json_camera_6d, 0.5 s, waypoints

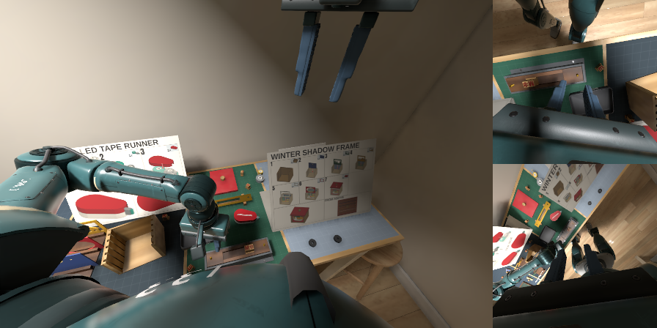R 94 -100 215, 0 73 69, 89 32 -33, 34. L -102 230 464, -1 81 58, -99 -10 12, 33. Base. Head 15 43. Camera 609, 0 -73 -68
{"right": {"position": [0.094, -0.100, 0.215], "rotation": [0.463, -0.608, 0.645, 0.886, 0.321, -0.334], "gripper": 0.034}, "left": {"position": [-0.102, 0.230, 0.464], "rotation": [-0.151, 0.571, -0.807, -0.988, -0.099, 0.115], "gripper": 0.033}, "base": [0.000, 0.000, 0.000], "head": [0.270, 0.751]}

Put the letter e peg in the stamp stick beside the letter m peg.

{"right": {"position": [0.094, -0.100, 0.215], "rotation": [0.463, -0.608, 0.645, 0.886, 0.320, -0.334], "gripper": 0.034}, "left": {"position": [-0.172, 0.267, 0.481], "rotation": [0.573, 0.419, -0.704, -0.819, 0.320, -0.476], "gripper": 0.033}, "base": [0.000, 0.000, 0.000], "head": [0.270, 0.751]}
